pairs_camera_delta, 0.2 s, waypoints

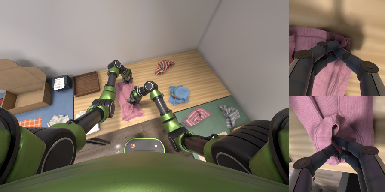R -93 58 852, -32 53 79, 93 4 35, 0, tips 0 -5 145, 12 5 147, -12 4 148. L -149 -132 995, 0 45 89, 94 -30 16, 0, tips 0 4 146, 12 -5 146, -12 -5 146. Base. Head 0 63. Camera 852, 0 -45 -89

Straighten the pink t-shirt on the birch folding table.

R: position x=-11 y=+13 z=+17 rotation rx=-0.6 ry=+0.9 rz=+1.8 thumb thumb_x=+0 thumb_y=+29 thumb_z=-19 index index_x=+0 index_y=-25 index_z=-14 middle middle_x=+0 middle_y=-26 middle_z=-15 | L: position x=+0 y=+0 z=+0 thumb thumb_x=+0 thumb_y=-31 thumb_z=-21 index index_x=+0 index_y=+24 index_z=-13 middle middle_x=+0 middle_y=+23 middle_z=-13 | base forward=+0 left=+0 turn_left=+0.0
